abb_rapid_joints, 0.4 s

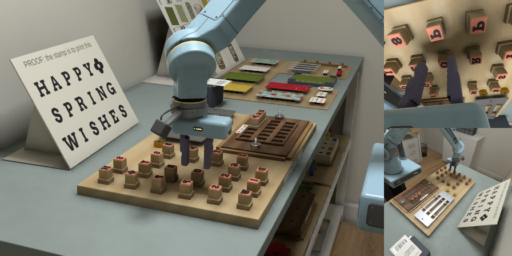R joints -28 40 11 98 -25 51 120, 493 316 902, 0 -1 -100, 100 4 0, 32. Torso joints 507. Camera 135 1245 1287, 34 -89 -31, -93 -36 2
MoveAbsJ [-28.4,40.2,11.4,97.7,-24.6,50.5,120.1], vmax, fine, tool0;
g_MoveTo 32.2;
Set_torso [507.2];

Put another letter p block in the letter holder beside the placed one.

MoveAbsJ [-31.0,43.5,12.2,92.8,-26.3,52.5,122.7], vmax, fine, tool0;
